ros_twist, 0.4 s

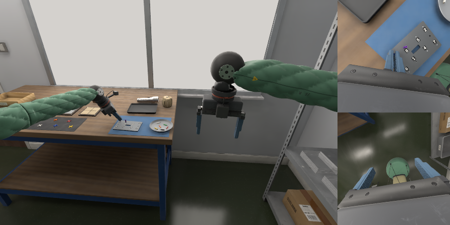R 639 -49 231, 0 0 -100, 0 -100 0, 110. L 980 485 30, 30 -39 -87, -79 -62 0, 4. Camera 154 21 552, 87 17 -47, 19 -98 0

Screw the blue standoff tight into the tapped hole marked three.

right_twist: {linear: {x: -0.001, y: 0.001, z: 0.000}, angular: {x: 0.00, y: 0.00, z: 0.00}}
right_gripper: {position: 0.110}
left_twist: {linear: {x: 0.003, y: 0.005, z: 0.001}, angular: {x: -0.01, y: -0.01, z: -1.68}}
left_gripper: {position: 0.000}
